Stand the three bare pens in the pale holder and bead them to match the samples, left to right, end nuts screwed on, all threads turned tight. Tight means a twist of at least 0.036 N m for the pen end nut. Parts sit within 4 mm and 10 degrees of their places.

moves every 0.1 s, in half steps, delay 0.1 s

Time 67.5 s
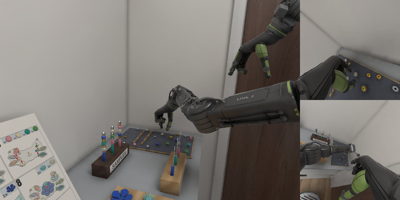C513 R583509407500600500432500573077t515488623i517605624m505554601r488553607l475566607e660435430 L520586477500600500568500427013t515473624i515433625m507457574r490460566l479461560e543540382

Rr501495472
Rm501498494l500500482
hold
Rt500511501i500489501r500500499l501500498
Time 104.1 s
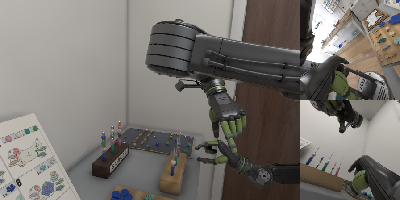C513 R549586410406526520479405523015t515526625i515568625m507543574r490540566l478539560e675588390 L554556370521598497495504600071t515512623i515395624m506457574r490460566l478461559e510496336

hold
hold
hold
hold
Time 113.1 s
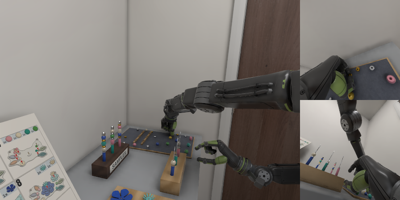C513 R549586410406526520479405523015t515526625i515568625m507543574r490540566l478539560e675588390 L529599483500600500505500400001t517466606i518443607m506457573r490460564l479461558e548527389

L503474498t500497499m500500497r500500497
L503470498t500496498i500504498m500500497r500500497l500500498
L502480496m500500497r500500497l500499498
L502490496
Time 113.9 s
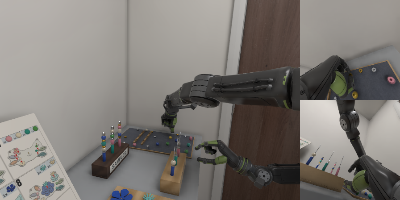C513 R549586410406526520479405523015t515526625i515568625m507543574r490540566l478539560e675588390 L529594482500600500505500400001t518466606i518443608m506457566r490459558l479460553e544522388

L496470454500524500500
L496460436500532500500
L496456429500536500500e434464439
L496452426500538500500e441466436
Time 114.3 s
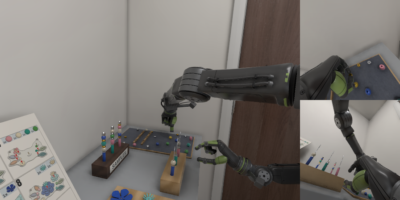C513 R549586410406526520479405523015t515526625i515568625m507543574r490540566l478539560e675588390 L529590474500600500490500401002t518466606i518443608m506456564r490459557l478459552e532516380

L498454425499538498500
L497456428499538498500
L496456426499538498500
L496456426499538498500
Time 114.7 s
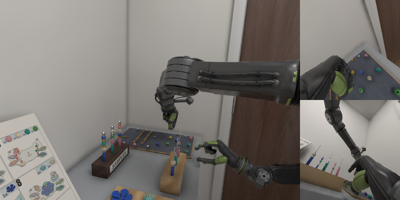C513 R549586410406526520479405523015t515526625i515568625m507543574r490540566l478539560e675588390 L527581460500600500466500406002t518466606i518443608m506456564r490459557l478459552e520510366

L496458426499538498500
L496458426499538498500
L495458425499538498500e482484451
L495460425498538501500e484484455
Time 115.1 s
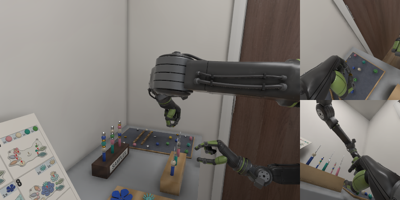C513 R549586410406526520479405523015t515526625i515568625m507543574r490540566l478539560e675588390 L526572442500600501438501421002t518466606i518443608m506456564r490459557l478459552e514509353

L498462425498538501500e487490458
L497464424499538498500e488494457
L495462422499538498500e490492455
L495464422499540498500e492494459
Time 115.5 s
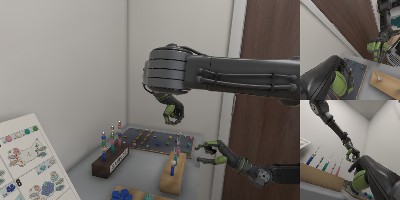C513 R549586410406526520479405523015t515526625i515568625m507543574r490540566l478539560e675588390 L524564426500600501419500442002t518466606i518443608m506456564r490459557l478459552e510506342

L495468422497540500500e495492462
L495476422497538500500
L496484419497538500500
L495492417499538498500
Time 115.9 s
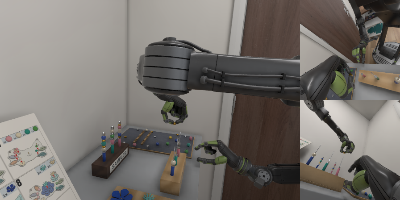C513 R549586410406526520479405523015t515526625i515568625m507543574r490540566l478539560e675588391 L523558409500600500406500467002t518466606i518443608m506456564r490459557l478459552e509504332

L493498416499538498500
L495502415497538500500
L496504419497536500500
L498502435500530500500e503496466
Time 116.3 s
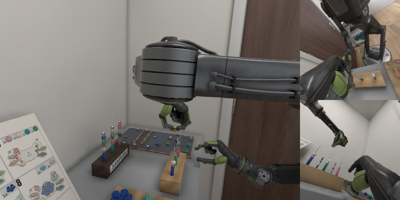C513 R549586410406526520479405523015t515526625i515568625m507543574r490540566l478539560e675588391 L521557391500600500400500495002t518466606i518443608m506456564r490459557l478459552e508505322

L499502454500522500500
L501498474497512500500
L501498492
hold
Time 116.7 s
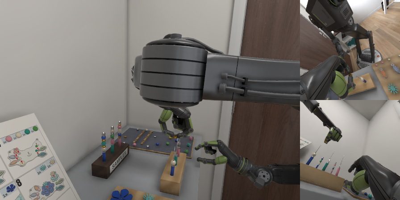C513 R549586410406526520479405523015t515526625i515568625m507543574r490540566l478539560e675588390 L520558380500600500401500512002t518466606i518443608m506456564r490459557l478459552e508505316

hold
hold
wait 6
L504498502
hold
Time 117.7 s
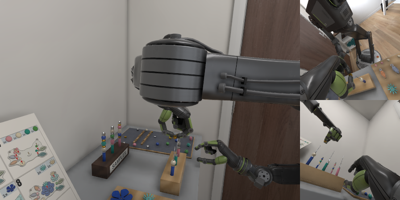C513 R549586410406526520479405523015t515526625i515568625m507543574r490540566l478539560e675588390 L520558380500600500401500512002t518466606i518443608m506456564r490459557l478459552e508505316

hold
hold
L503514493
L500528490
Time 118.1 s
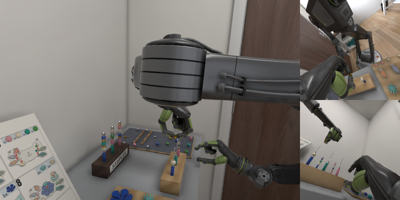C513 R549586410406526520479405523015t515526625i515568625m507543574r490540566l478539560e675588390 L520559381500600500401500512002t518466606i518443608m506456564r490459557l478459552e508505316

L501526492
L502516496
L503512500
L503508500
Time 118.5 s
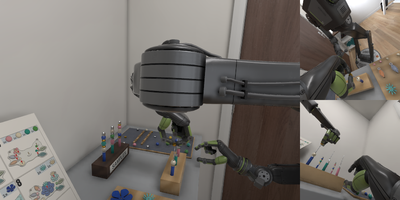C513 R549586410406526520479405523015t515526625i515568625m507543574r490540566l478539560e675588390 L520564379500600500401500512002t518466606i518443608m506456564r490459557l478459552e508507315

hold
hold
hold
L503504500
L503510500
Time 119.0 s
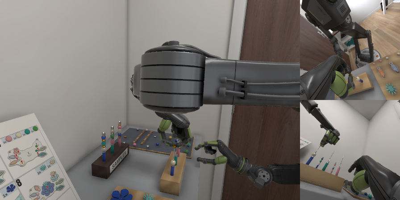C513 R549586410406526520479405523015t515526625i515568625m507543574r490540566l478539560e675588390 L520565379500600499401500512002t518466606i518443608m506456564r490459557l478459552e508507316

L503510500
hold
L504500499
hold
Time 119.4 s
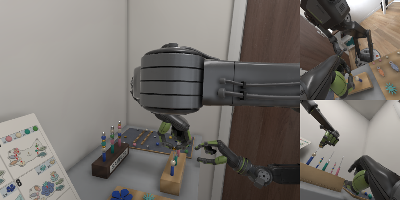C513 R549586410406526520479405523015t515526625i515568625m507543574r490540566l478539560e675588390 L520568380500600499401500512002t518466606i518443608m506456564r490459557l478459552e508508316

hold
hold
Lt500498499i501502499
L502496499t501500500i500501500
Lt500502500i500498500
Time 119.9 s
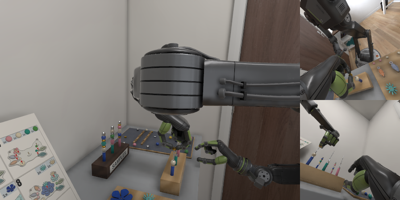C513 R549586410406526520479405523015t515526625i515568625m507543574r490540566l478539560e675588390 L520568380500600499401500512002t518466606i519443608m506456564r490459557l478459552e508508316

Lt500505502i499495500
Lt499507501i499492500m500500502r500500502l500500502
Lt500504500m500501505r500502503l501502503
Lt500501499m500501507r500501506l501503503
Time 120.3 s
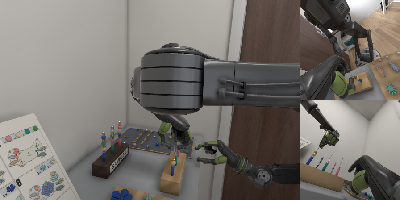C513 R549586410406526520479405523015t515526625i515568625m507543574r490540566l478539560e675588390 L520568379500600500401500512010t518472607i518437608m506456566r490459558l478459553e508508316

Lm500500506l501502503
Lm500500505r500500504l500501503
hold
L503492500r500500502l500500502
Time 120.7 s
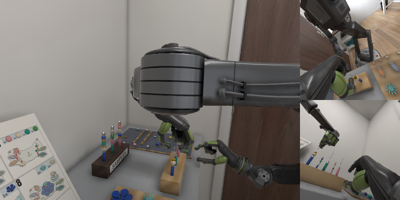C513 R549586410406526520479405523015t515526625i515568625m507543574r490540566l478539560e675588390 L520568380500600500401500512011t518471606i518435608m506457573r490460564l479462557e508508316

L503486500r500500502
L503468500l501500501
L503444498l500499501
L503440498
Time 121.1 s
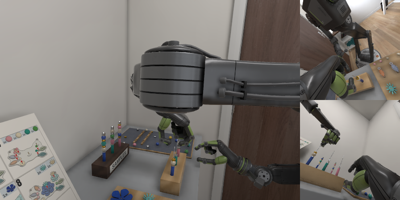C513 R549586410406526520479405523015t515526625i515568625m507543574r490540566l478539560e675588390 L520563380500600500401500512011t518471606i518435608m506457574r490460566l479462559e508507316

L504458499
L503478500
hold
hold
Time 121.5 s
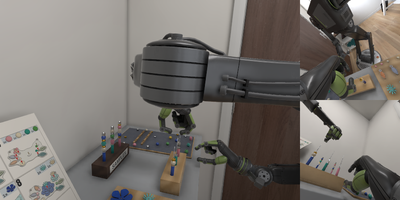C513 R549586410406526520479405523015t515526625i515568625m507543574r490540566l478539560e675588390 L520555380500600500401500512011t518471606i518435608m506457574r490460566l478461559e509505315

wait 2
Lt500502504i499496505
Lt500513514i497484515
Lt500526517i498469516
Lt499534512i499466509
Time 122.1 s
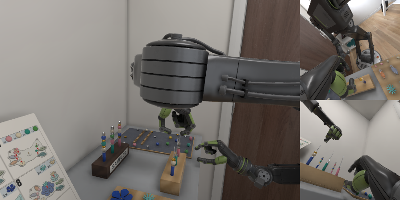C513 R549586410406526520479405523015t515526625i515568625m507543574r490540566l478539560e675588390 L520555380500600500401500512017t518475612i516429615m506457574r490460566l478461559e509505315

Lt500527504
Lt498515499i500490498
Lt498507499i500498499
hold
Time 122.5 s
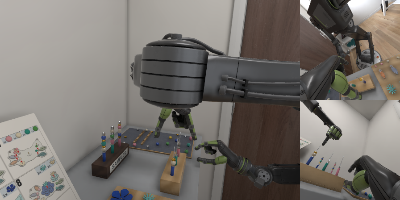C513 R549586410406526520479405523015t515526625i515568625m507543574r490540566l478539560e675588390 L520555380500600500401500512068t517509624i515395624m506457574r490460566l478461559e509505315

hold
hold
hold
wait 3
L513492528501496502500t500483501i500511500e498492521
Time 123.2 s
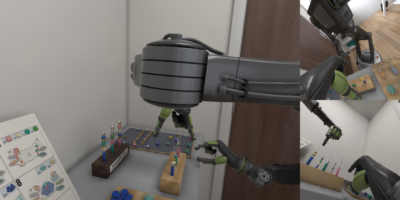C513 R549586410406526520479405523015t515526625i515568625m507543574r490540566l478539560e675588390 L520555380500600500401500512070t515512623i515399625m506457574r490460566l478461559e509505315

L525486558501492502500e497488547
L532482578500492500500t499485501e498488566
L533482587500490500500t500488500i500509500e502492570
L534484589501488502500t500486500i500512500e506490573
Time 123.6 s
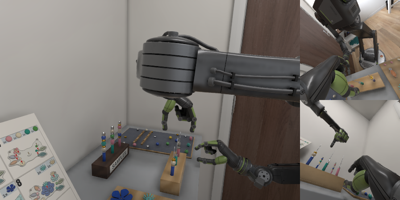C513 R549586410406526520479405523015t515526625i515568625m507543574r490540566l478539560e675587391 L525553393500600499400500507047t515495624i515410625m506457574r490460566l478461559e508503324

L536488587503488500500t500487500i500512500e510488575
L536500587502490499500t500489500i500511500
L532514585500490500500t500491500i500512500
L530536579501490502500t500493500i500505500
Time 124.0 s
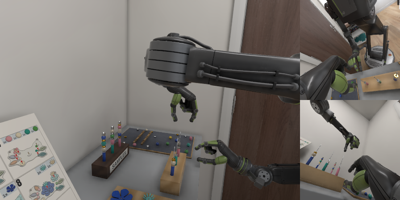C513 R549586410406526520479405523015t515526625i515568625m507543574r490540566l478539560e675588390 L532552412500600499400500498025t515480625i515425626m506457574r490460566l478461559e510501341

L530552572503488500500t500498500i500505500
L529560568503488500500i500501500
L527562564503490500500t500497499i500507499m500500499r500500499e525530558
L525566566501490502500t500498500i500502500m499500500r500499500e532530561
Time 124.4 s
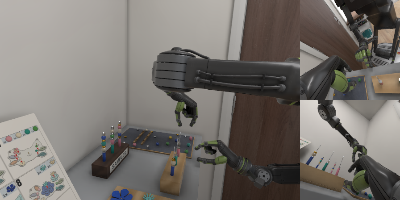C513 R549586410406526520479405523015t515526625i515568625m507543574r490540566l478539560e675588390 L538564429500600500401500489018t515476625i515431626m507457574r490460566l478461559e515507356

L524566564501488502500t500496499i500505499r500500499e535534561
L526568563501488502500t500500501i500499500m500500501r500500501
L526566560503490500500i500499500
L521552549503492500500t500501500
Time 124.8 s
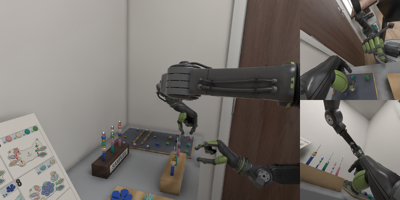C513 R549586410406526520479405523015t515526625i515568625m507543574r490540566l478539560e674587390 L543579443500600499402500481013t515474624i515434625m506457574r490460566l478461559e523514369

L515536534501494502500
L509518516
Lr500500499
hold
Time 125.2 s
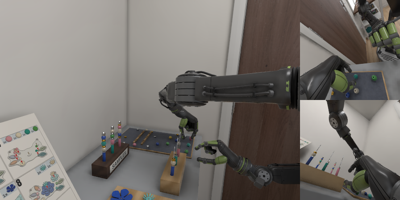C513 R549586410406526520479405523015t515526625i515568625m507543574r490540566l478539560e674588390 L545586450500600500403500478015t515474624i515433625m506457574r490460567l478461559e530520377

hold
hold
hold
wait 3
L510516503
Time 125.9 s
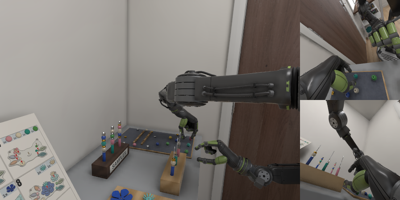C513 R549586410406526520479405523015t515526625i515568625m507543574r490540566l478539560e674588390 L545586449500600500403500478015t515474624i515433625m506457574r490460566l478461559e530520376

L516536505502498499500
L515538504
L508528501500500500500
L504520499
